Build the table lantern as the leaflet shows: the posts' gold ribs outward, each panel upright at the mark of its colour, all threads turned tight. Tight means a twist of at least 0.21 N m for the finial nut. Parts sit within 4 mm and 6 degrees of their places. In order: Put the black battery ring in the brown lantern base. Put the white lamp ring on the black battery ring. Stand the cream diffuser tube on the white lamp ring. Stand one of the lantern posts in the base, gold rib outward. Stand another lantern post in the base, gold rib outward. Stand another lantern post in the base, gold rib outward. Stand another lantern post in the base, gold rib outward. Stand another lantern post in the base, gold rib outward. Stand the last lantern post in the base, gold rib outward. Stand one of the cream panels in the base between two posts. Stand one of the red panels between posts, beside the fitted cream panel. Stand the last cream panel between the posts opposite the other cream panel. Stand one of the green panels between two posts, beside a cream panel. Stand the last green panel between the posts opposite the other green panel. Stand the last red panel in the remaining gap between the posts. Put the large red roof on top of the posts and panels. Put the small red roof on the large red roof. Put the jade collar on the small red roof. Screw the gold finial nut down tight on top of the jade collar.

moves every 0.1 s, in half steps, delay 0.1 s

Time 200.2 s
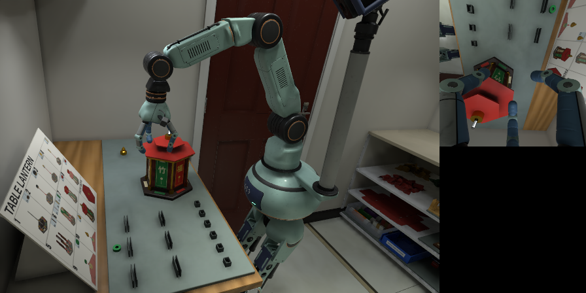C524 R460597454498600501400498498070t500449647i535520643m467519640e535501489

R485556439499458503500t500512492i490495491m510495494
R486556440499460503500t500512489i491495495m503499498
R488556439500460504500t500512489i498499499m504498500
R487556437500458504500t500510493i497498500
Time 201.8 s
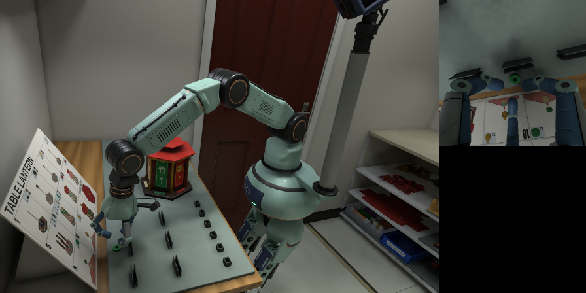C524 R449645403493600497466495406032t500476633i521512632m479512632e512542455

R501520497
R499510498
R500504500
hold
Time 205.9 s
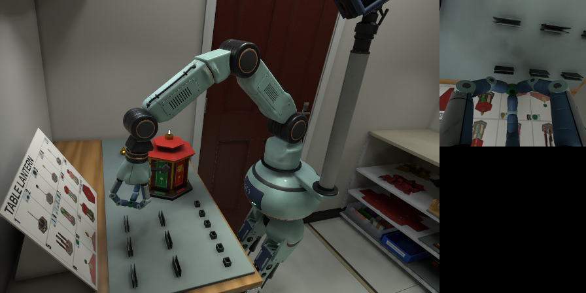C524 R453627424493600494502494400016t500483632i514507632m486507632e518522468

R518434585502462499500
R517436588502462499500
R519440587502462499500
R519446590502460499500
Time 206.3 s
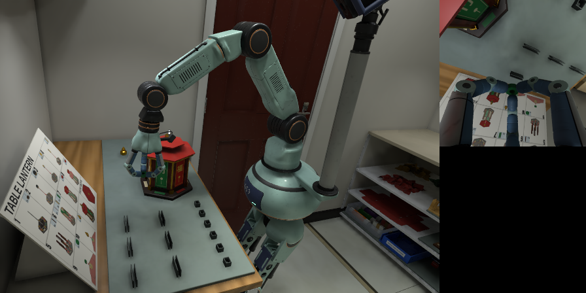C524 R457613443495600492530494405016t500483632i514507632m486507632e526508481

R521450593502458499500
R520454596503458498500
R519456594503458498500
R520458596502456499500
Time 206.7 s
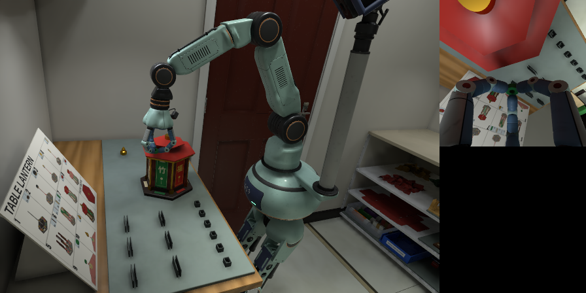C524 R462602463498600491558494419016t500483632i514507632m486507632e535500492

R521464593502458499500
R518470581502464499500
R514474567502470499500
R509480549502478499500
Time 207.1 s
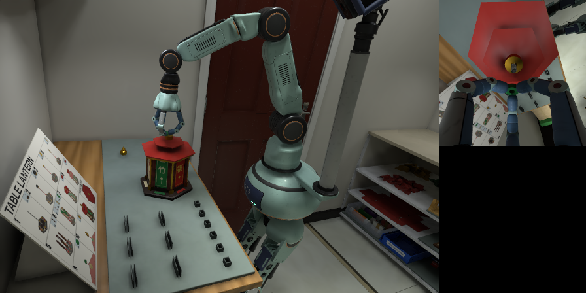C524 R466594482500600490580494440016t500483632i514507632m486507632e543495500

R507488533503486501500
R503492520503492501500
R501494513502494499500
hold
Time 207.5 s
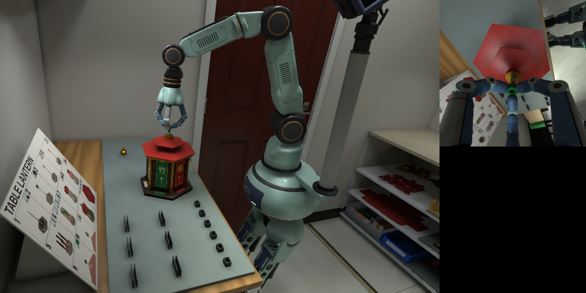C524 R468592489501600491585494448016t500483632i514507632m486507632e546494502

hold
hold
hold
R500502500496500500500
R500502500491500501500
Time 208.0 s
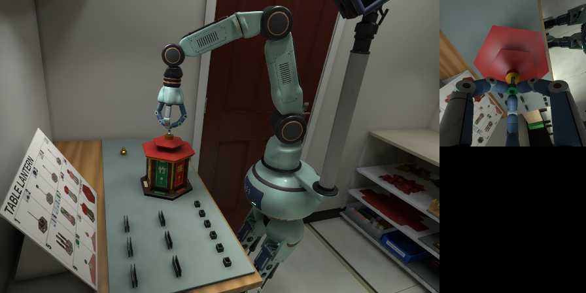C524 R468591489502600492586494449016t500483632i514507632m486507632e546494503

R501502502489500502500
R501502502488500500500
R501502502488500500500
R500502500491500501500
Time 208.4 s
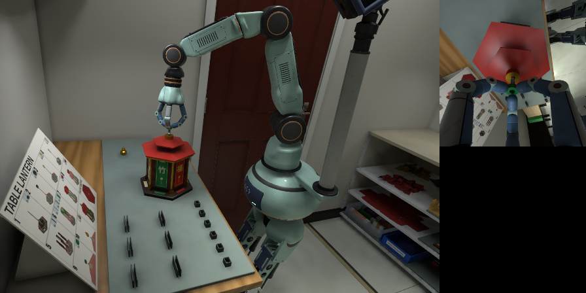C524 R468592489501599484586491450016t500483632i514507632m486507632e546494504

R500502500491500501500
R501504502490500499500
R501506502491502501500
R500506500493502500500
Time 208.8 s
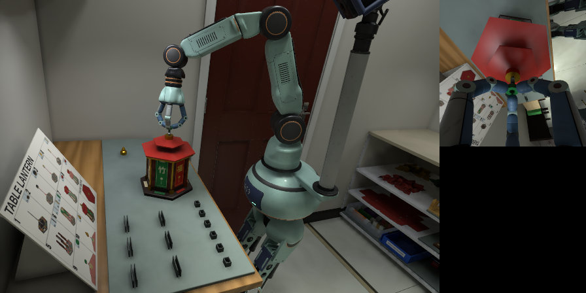C524 R468592489501597477586487450016t500483632i514507632m486507632e545494505

R500508500
R500512500
R500512500
R500510500
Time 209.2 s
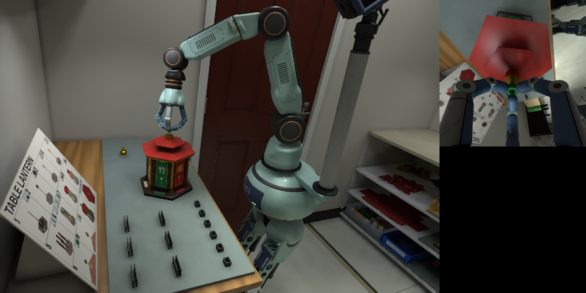C524 R468594489501596474585485450016t500483632i514507632m486507632e544494505

R502510499
R502512499
R500512500m507498496
R500510500
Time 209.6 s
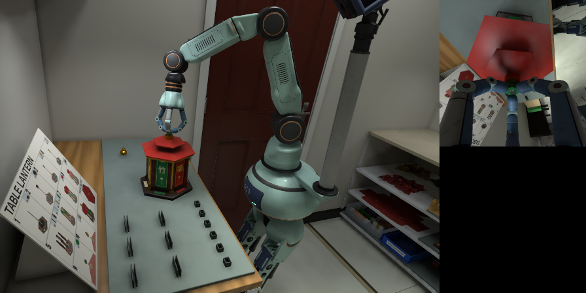C524 R468597489501596474585485450016t500483632i514507632m486507632e544494505

R500510500
R500510500
R500500500
hold
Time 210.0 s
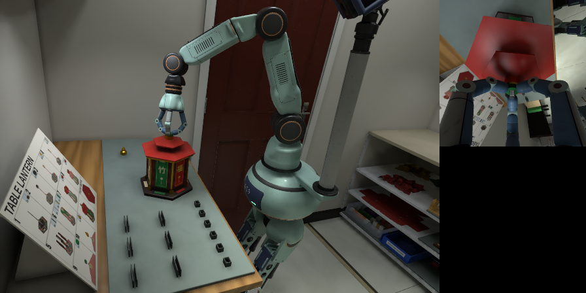C524 R468599489501596474586486450016t500483632i514508632m486508632e543495505

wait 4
Ri494495496m507498496
R500500500500498500500t500502499i497498498m503499498
Rt500499500i500501500m499500500
Rt500497500i502501500m498501500
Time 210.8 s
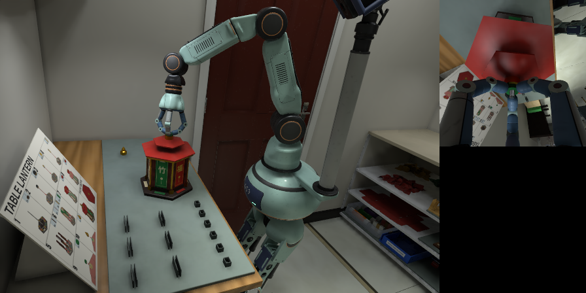C524 R468598489501596474586486451016t500483632i514508632m486508632e543495505

R500498500t500495500i504502500m496502500
R498482501t500488501i512506500m490506500
R492468505501502502500t500490500i511506500m490506500
R469482529506502501500t500493500
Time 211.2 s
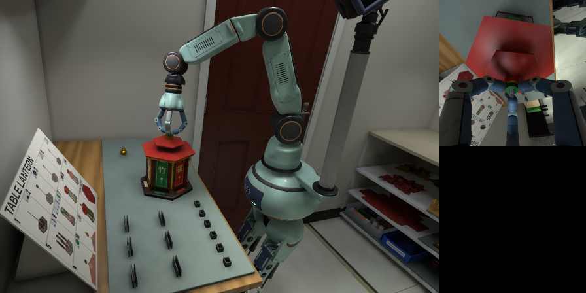C524 R468597489501596474586485451027t500477632i518510632m482510632e543494505

R445506551507502500500
R429526563509502499500i501501500
R425536566509502499500m499501500
R427542565510502501500
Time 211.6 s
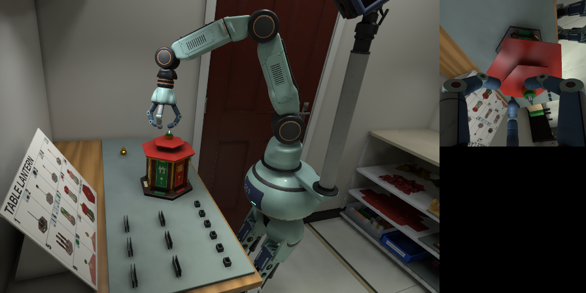C524 R457597499501598478585488449043t500470632i526515632m475514632e535498507

R429546563510502501500
R429550563510502501500
R429556563511502503500
R432560561509502504500
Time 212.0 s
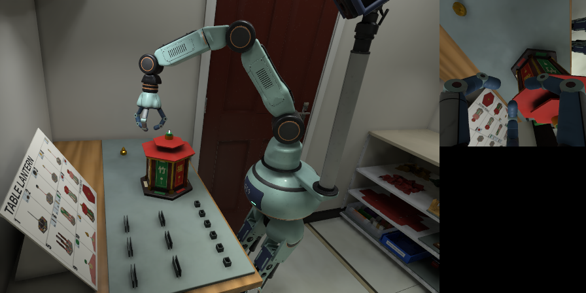C524 R441607513501599485584491447044t500470632i526515632m474515632e519509512

R436564559508504502500
R436568556508504502500
R438570555508502502500
R440570554508502502500
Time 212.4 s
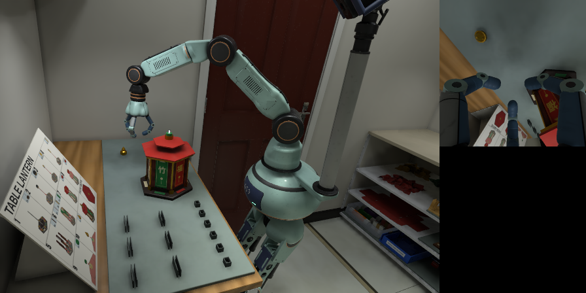C524 R427620526501600491583494445044t500470632i526515632m474515632e505524518

R441572553511502503500
R448562545
R455554538507500503500
R468538527506502501500
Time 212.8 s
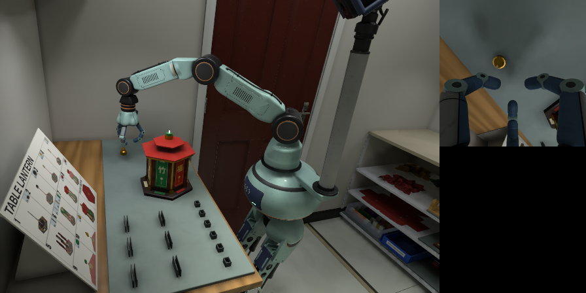C524 R414635538501600497583498444044t500470632i526515632m474515632e494543523

R478528521
R486516511
R490510506501500502500
hold
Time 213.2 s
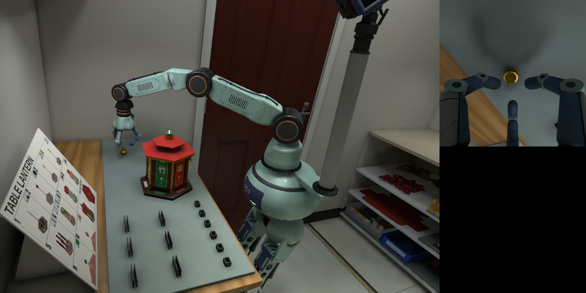C524 R409642543501600499582499443044t500470632i526515632m474515632e490555526

R498502501
hold
hold
R500518500501498502500
R501536502503496501500
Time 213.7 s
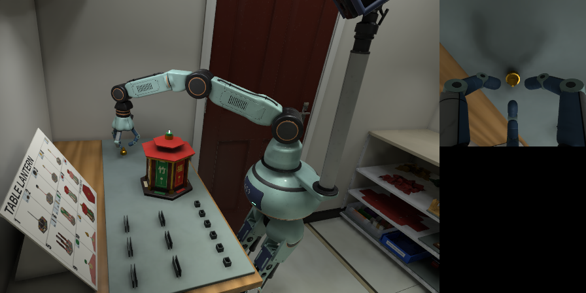C524 R408642543500600500582500443044t500470632i526515632m474515632e490556526

R501538502502496499500
R499534503500496500500
R499524503
R500516500500498500500
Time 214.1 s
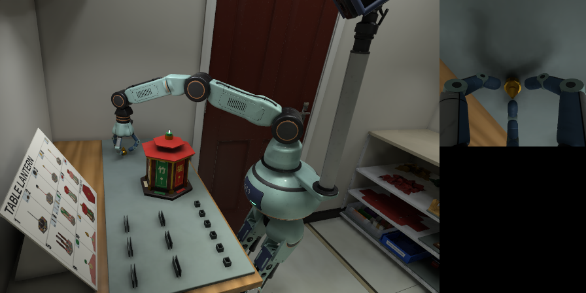C524 R408650544500600500584500446044t500470632i526515632m474515632e489559526

R500508500
hold
hold
hold
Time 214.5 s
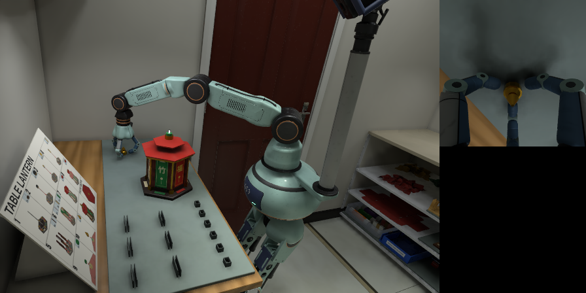C524 R408652544500600500584500446044t500470632i526515632m474515632e488561526

Rt500506500i496498500m504498500
hold
Rt500505500i496498500m504498500
Rt500503500i496498500m504498500
Rt500503500i496498500m504498500
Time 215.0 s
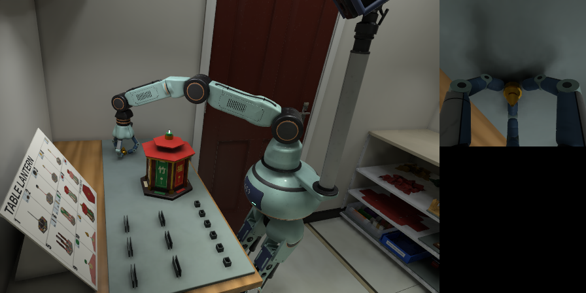C524 R408652544500600500584500446034t500476632i522513632m478513632e488561526

Ri496498500m504498500
Rt500503500i496498500m504498500
Rt500503500i496497500m504497500
Rt500500499i499499499m501499499
Rt500502497i495497496m505497496
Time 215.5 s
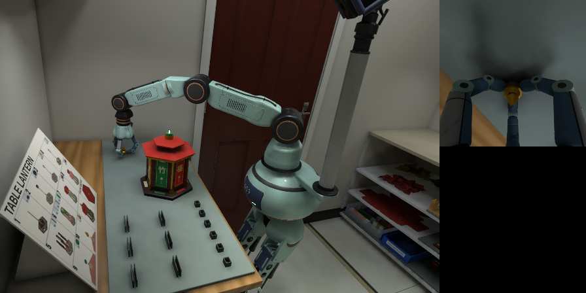C524 R408652544500600500584500446026t500479633i518510633m482510633e488561526

Rt500506496i491495493m509495493
Rt500507496i490494493m510494493
R502490496i491495495m509495495
R510474489500498500500t500506497
R524456478500494500500
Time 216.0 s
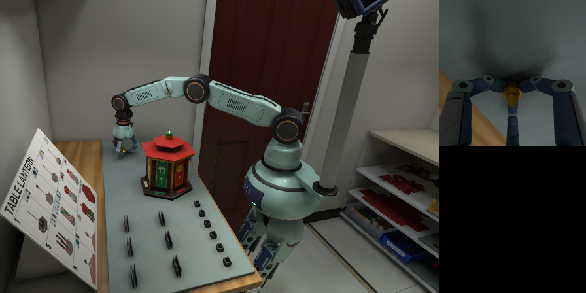C524 R409652544500600500584500446024t500479631i517510631m483510631e489560526

R542440462500492500500
R555430452500490500500
R559428447500490500500
R561426443499490498500
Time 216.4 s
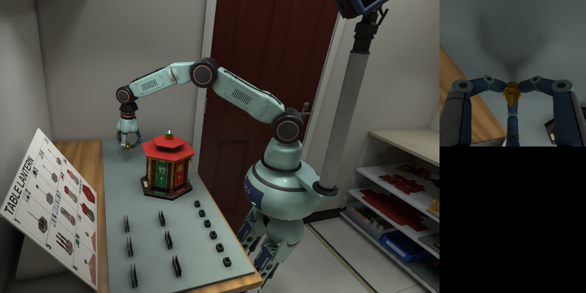C524 R417640536499600500587501451024t500479631i517510631m483510631e495541521

R561424443499488498500
R559426444499488498500
R559426447501490497500
R559424444501490497500
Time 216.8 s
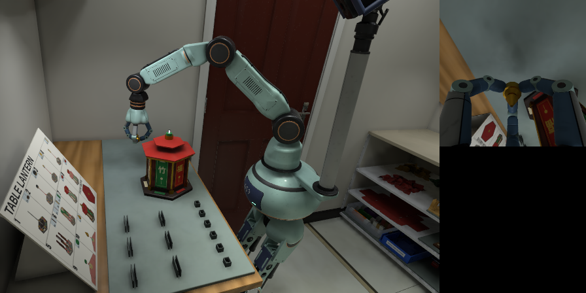C524 R430624524499600500591501459024t500479631i517510631m483510631e507520514

R559426444499488498500
R561428443499488498500
R563432442499488498500
R566436440499488498500
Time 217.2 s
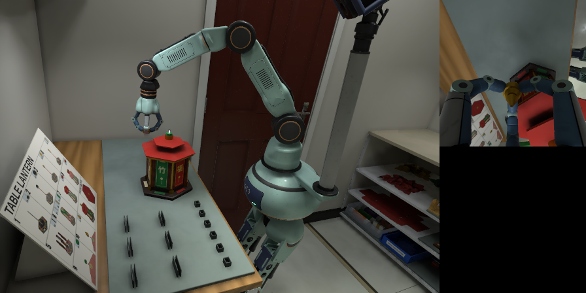C524 R444607511499600500594501467024t500479631i517510631m483510631e522506507

R568442436501488497500
R567450437501488497500
R558462445499488498500
R546476457498490497500
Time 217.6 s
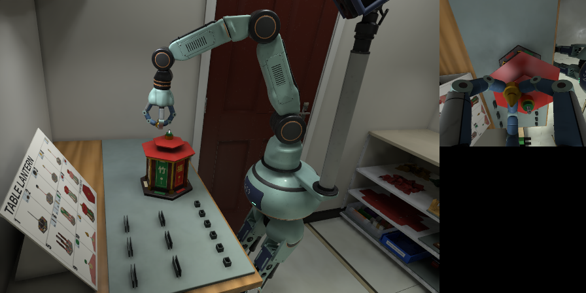C524 R459595498499600501597501475024t500479631i517510631m483510631e539497503

R534484467498494497500
R521490477499496498500
R512494485
R509498492
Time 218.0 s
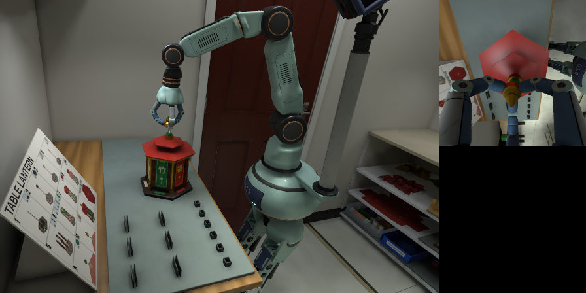C524 R467591490499600500598501481024t500479631i517510631m483510631e546494502

hold
hold
hold
R500502500500498500500
